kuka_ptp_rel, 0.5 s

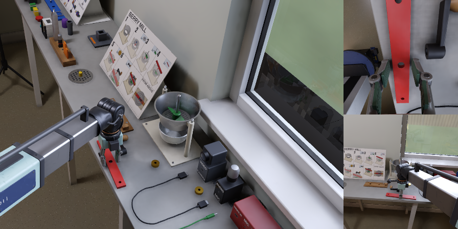R joints 57 81 97 97 0 -81 -55, 398 -544 21, 0 0 -100, -4 -100 0, 41. Torso joints 662. Camera -517 -208 1089, 64 -40 -65, -45 -89 9

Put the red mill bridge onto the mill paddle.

PTP_REL {A1 0.01, A2 -0.03, A3 0.2, A4 0.2, A5 -0.01, A6 0.05, A7 -0.01}
GRIP(0.8)
